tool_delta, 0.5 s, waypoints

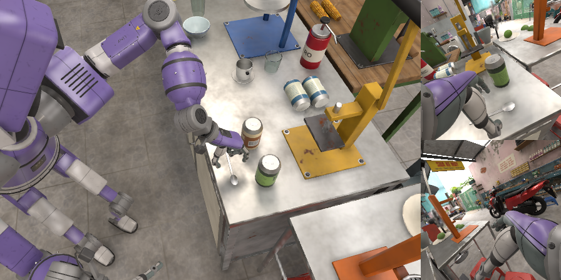R -91 729 80, 77 50 39, 52 -14 -84, 96, tips 15 -12 123, 21 106 124, 4 106 125, -13 107 122. L 64 812 446, 5 98 -20, -97 0 -26, 46, tips 15 -6 120, 14 -91 124, 7 -44 74, -10 -40 66. Camera 1694, 0 84 55, 100 0 0

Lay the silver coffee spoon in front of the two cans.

R500500500500500500500 L481534433500500500524t501518503i501486500m500500500r500500500
